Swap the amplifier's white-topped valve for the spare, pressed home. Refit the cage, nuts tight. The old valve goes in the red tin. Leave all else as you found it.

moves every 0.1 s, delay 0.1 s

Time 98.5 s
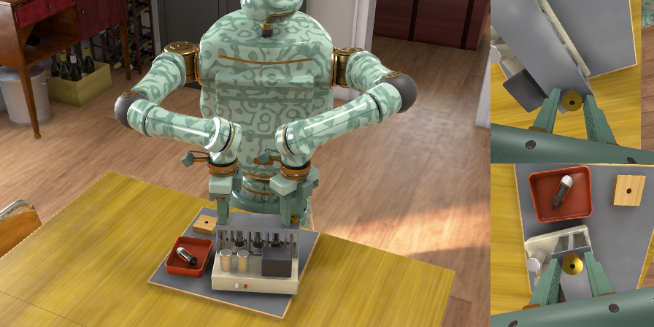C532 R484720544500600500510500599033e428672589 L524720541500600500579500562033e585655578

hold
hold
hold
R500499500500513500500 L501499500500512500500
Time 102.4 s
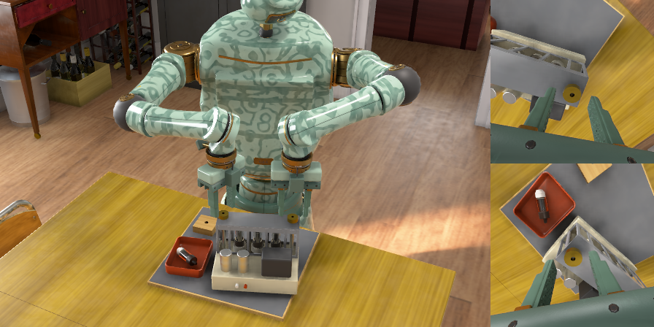C532 R482712545502600491565506576045e424673591 L525712542496600492600504499045e590649581

R481473525486491498500 L524473521488490508500
R477481531487491498500 L529481525489491507500
R479488527490493498500 L525488522491493505500
R485492519494495499500 L517492515494496503500
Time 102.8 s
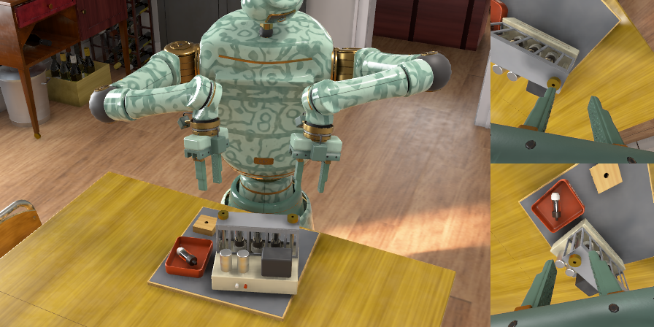C532 R474703556507596472555519581045e407672599 L535703551488596474598515510045e610646590

R492496509497497500500 L509497507498498502500
hold
L501500501
L500499501500500499500
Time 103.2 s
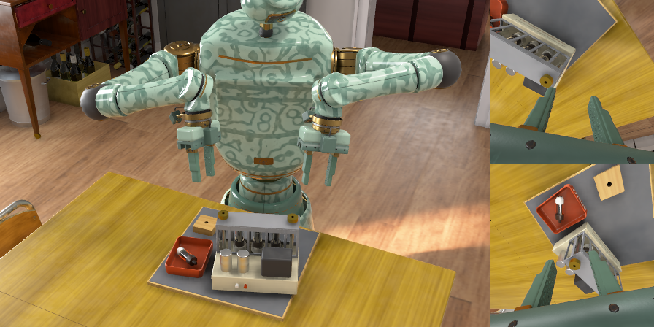C532 R472702558508595470553522582045e404672602 L538703553486595472598518512045e614647593

hold
hold
hold
hold
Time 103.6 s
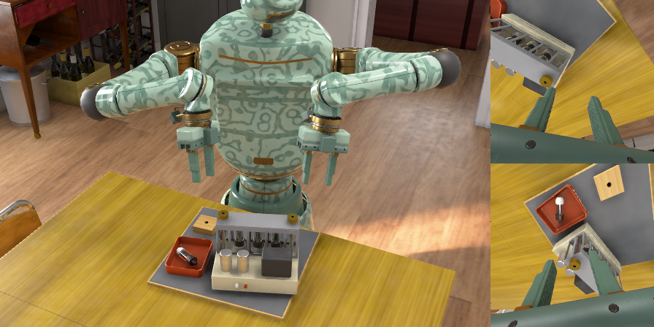C532 R472702558508595470553522582045e404672602 L538702553487595472598517512045e613646592

hold
hold
hold
hold
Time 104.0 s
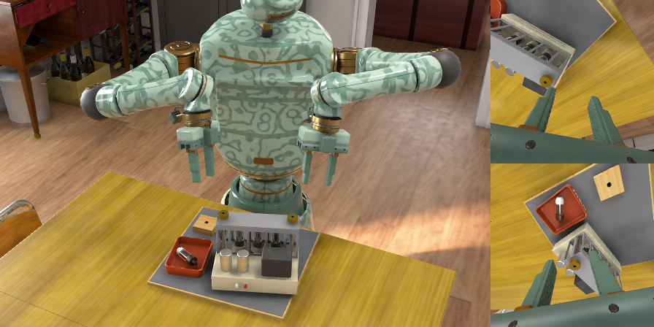C532 R472702558508595470553522582045e404672602 L538702553487595472598517512045e613646592

hold
hold
hold
hold
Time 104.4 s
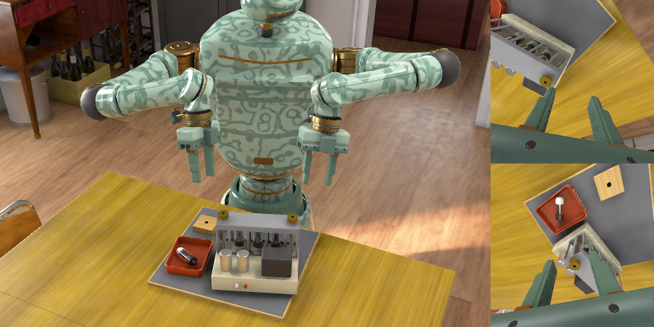C532 R472702558508595470553522582045e404672602 L538702553487595472598517512045e613646592

done
